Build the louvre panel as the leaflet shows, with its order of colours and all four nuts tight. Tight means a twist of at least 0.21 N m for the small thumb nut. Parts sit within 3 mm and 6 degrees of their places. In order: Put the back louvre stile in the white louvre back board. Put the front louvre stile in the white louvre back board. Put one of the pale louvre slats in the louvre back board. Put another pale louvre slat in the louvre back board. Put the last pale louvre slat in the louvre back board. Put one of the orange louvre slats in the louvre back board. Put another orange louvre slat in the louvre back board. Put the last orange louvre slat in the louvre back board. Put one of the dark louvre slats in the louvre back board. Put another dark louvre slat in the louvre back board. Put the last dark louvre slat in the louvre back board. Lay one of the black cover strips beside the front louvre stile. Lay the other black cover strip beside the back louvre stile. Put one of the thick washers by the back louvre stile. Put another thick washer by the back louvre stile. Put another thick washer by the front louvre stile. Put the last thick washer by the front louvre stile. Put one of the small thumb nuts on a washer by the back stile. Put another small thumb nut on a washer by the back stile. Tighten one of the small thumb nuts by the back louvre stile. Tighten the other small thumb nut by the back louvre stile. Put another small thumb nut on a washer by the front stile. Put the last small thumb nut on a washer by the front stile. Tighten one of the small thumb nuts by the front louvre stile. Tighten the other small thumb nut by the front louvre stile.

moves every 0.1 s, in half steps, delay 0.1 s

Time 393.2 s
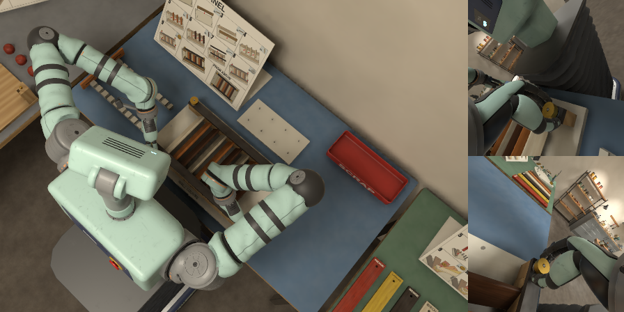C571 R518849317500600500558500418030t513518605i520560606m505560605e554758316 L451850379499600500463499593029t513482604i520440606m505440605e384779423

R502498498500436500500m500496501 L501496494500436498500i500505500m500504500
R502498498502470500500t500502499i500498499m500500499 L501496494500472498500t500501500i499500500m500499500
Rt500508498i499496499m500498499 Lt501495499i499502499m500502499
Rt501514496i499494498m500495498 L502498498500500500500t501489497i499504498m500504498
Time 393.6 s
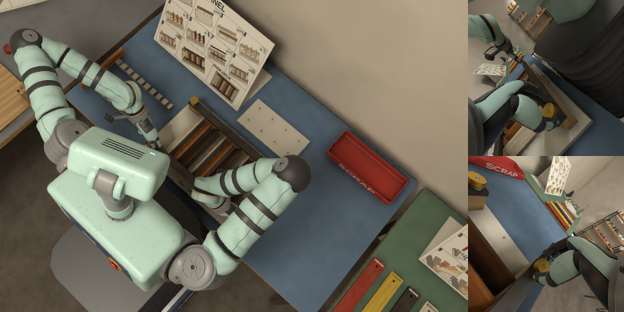C571 R518849317500600500585501447023t513522605i520557606m505557605e546753324 L451849379500600500431500572024t512480604i520443605m505442605e374776419

Rt501515495i499493498m500494498 Lt501493498i500503499m500503499
R499496496t501516495i499492498m500493498 Lt500494499
R499496496500520500500 L499496496500518500500t500493499i500504500m500502500
R499496496500552500500m500492498 L499498496500552500500t500491498i499505499
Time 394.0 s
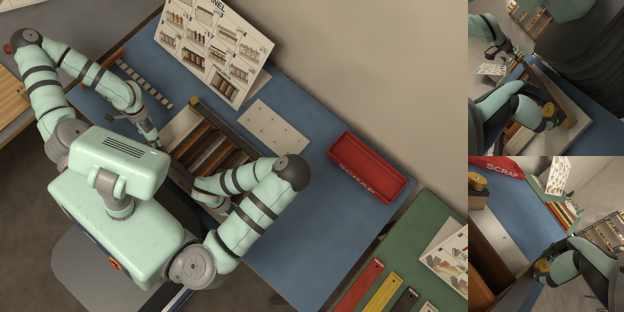C571 R518849318500600500583500445020t513524604i520556605m505557605e546753324 L451849379500600500432500573022t513478604i520444605m505444604e374776419

R501498496500580500500 L499498496500582500500t501490498m500504499e558516525
R499498496500598500500m499492497 L499498496500598500500i499506499
R499496496500606500500 L501498496500606500500t501489497i499507498m500505498
R497498496500608500500t501513496i499493498m499493497 L499496496500610500500t501487496
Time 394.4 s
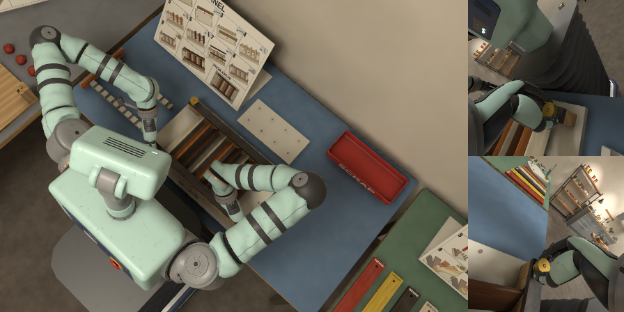C571 R518849318500600500533500406020t513524604i520555605m505556605e555759315 L451849379500600499489501599021t513477604i520444605m505444605e385779424

R497498496500608500500 L499496496502610500500t501486496i499508498m500505498
R497496496502608502500t500512497i499494498m500494498e542530408 L499498496502610500500t501485496i499509498m500506498e606504509
R497496496502606502500m500495498 L497498496502608500500
R498496498500606500500t499513496 L497496496502608502500
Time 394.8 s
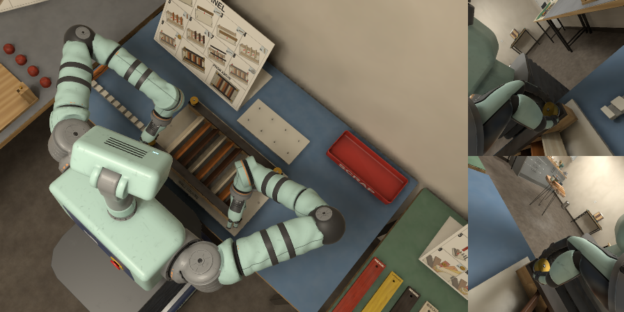C571 R518849318500600500452500412020t514523604i521555605m505556605e567767296 L451849379501600499567500574020t514477604i520444605m506445604e406782427

R496498499500608500500 L498496498502610502500
R496498499502608500500 L498498498502610500500
R498496500500608500500e499502396 L498498498502610500500
R498496500500608500500t501516496i499494499m500494498 L498498500502610500500
